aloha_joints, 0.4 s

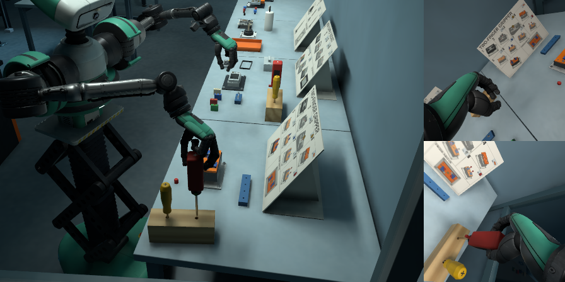R joints 123 44 -113 95 -103 68 -150, 585 -217 268, 2 -35 -94, 96 27 -8, 38, tips 11 18 125, 22 70 125, 7 71 126, -10 43 56, -21 37 54. L joints 88 102 -65 127 86 -71 28, 400 377 277, 1 0 -100, -100 1 -1, 11, tips 15 -35 125, 24 -63 126, 7 -58 125, -9 -41 61, -21 -39 55. Torso joints 297. Base. Camera 975 -943 883, -36 75 -55, 90 43 0
[1.543, 1.777, -1.141, 2.220, 1.499, -1.232, 0.483, 0.11, 0.015, -0.035, 0.125, 0.024, -0.063, 0.126, 0.007, -0.058, 0.125, -0.009, -0.041, 0.061, -0.021, -0.039, 0.055, 2.155, 0.776, -1.966, 1.656, -1.797, 1.191, -2.623, 0.39, 0.011, 0.018, 0.125, 0.022, 0.070, 0.125, 0.007, 0.071, 0.126, -0.010, 0.043, 0.056, -0.021, 0.037, 0.054, 0.297, 0.000, 0.000, 0.000]

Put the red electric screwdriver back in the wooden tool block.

[1.543, 1.779, -1.142, 2.221, 1.500, -1.231, 0.482, 0.11, 0.015, -0.035, 0.125, 0.024, -0.063, 0.126, 0.007, -0.057, 0.125, -0.010, -0.041, 0.061, -0.021, -0.039, 0.055, 2.142, 0.774, -1.972, 1.661, -1.811, 1.184, -2.611, 0.23, 0.012, 0.035, 0.122, 0.022, 0.063, 0.123, 0.006, 0.061, 0.123, -0.011, 0.043, 0.056, -0.020, 0.038, 0.055, 0.297, 0.000, 0.000, 0.000]
